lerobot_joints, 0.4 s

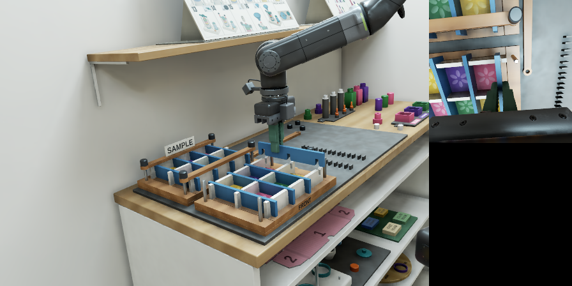R joints -54 28 81 0 71 -148, 397 355 101, 0 0 -100, 38 -93 0, 7. Torso joints 327. Base. Camera -386 845 414, 88 -36 -30, -40 -91 -9
{"j1.pos": -54.0, "j2.pos": 28.4, "j3.pos": 80.5, "j4.pos": 0.2, "j5.pos": 71.3, "j6.pos": -148.2, "grip.pos": 6, "t1.pos": 326.8, "forward.pos": 0.0, "left.pos": 0.0, "turn_left.pos": 0.0}

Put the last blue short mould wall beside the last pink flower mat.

{"j1.pos": -55.3, "j2.pos": 29.3, "j3.pos": 80.7, "j4.pos": -2.5, "j5.pos": 71.3, "j6.pos": -145.9, "grip.pos": 0, "t1.pos": 326.8, "forward.pos": 0.0, "left.pos": 0.1, "turn_left.pos": 0.0}
